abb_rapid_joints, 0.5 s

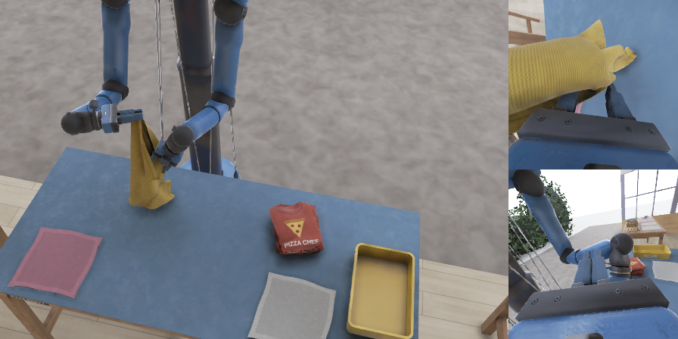R joints 1 20 96 102 -111 118, 451 -17 505, -39 92 2, 92 39 0, 6. L joints -10 9 104 33 -104 21, 473 25 273, -1 -54 -84, 0 84 -54, 49. Torso joints 841. Base. Camera 1572 622 1691, -63 -13 -77, -22 98 1
T_ROB_R: MoveAbsJ [0.8,19.7,96.2,101.9,-110.9,118.4], vmax, fine, tool0;
T_ROB_R: g_MoveTo 6.3;
T_ROB_L: MoveAbsJ [-10.2,9.0,104.0,33.0,-104.3,21.0], vmax, fine, tool0;
T_ROB_L: g_MoveTo 48.6;
Set_torso [840.9];
Set_base [0.0,0.0,0.0];

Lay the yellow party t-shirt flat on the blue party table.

T_ROB_R: g_MoveTo 3.6;
T_ROB_L: MoveAbsJ [-8.7,8.3,102.1,32.3,-103.3,18.3], vmax, fine, tool0;
Set_base [0.0,-0.2,0.0];
